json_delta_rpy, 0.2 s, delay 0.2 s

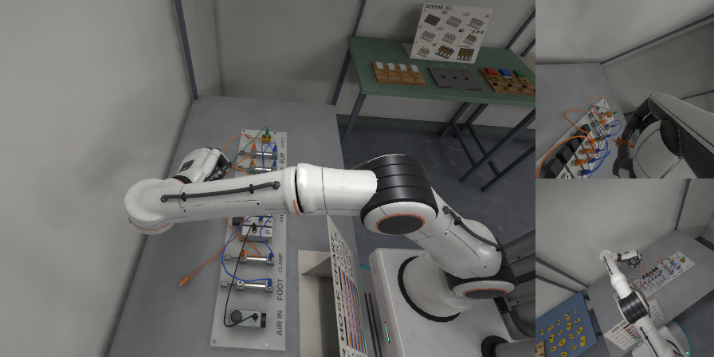R 643 -236 264, -50 -27 -82, 17 -96 21, 0, tips 25 50 154, 27 77 157, 9 64 89, -15 61 79, -31 59 72. Base. Camera 539 211 903, -3 -60 -80, -100 -2 6

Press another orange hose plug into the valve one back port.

{"arm": {"position": {"x": -26.3, "y": -1.6, "z": -47.8}, "rotation": {"roll": 1.2, "pitch": 8.7, "yaw": 0.2}, "thumb": {"thumb_x": 1.2, "thumb_y": -1.9, "thumb_z": 0.8}, "index": {"index_x": -0.2, "index_y": 2.0, "index_z": 1.8}}}
